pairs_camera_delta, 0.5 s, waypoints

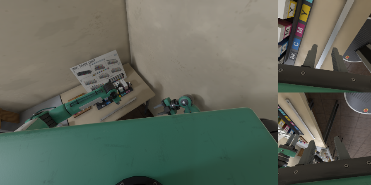R 131 130 664, -67 39 63, 48 87 -2, 44. L -191 79 786, -1 48 88, 74 60 -32, 34. Base. Head -6 61. Camera 827, 0 -49 -87

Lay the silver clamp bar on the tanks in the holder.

R: position x=+0 y=+0 z=+0 rotation rx=+0.0 ry=+0.1 rz=+0.0 | L: position x=+7 y=+50 z=+41 rotation rx=-0.3 ry=+5.8 rz=+10.7 | base forward=+0 left=+0 turn_left=+0.0 | head pan=+0.1 tilt=+0.0
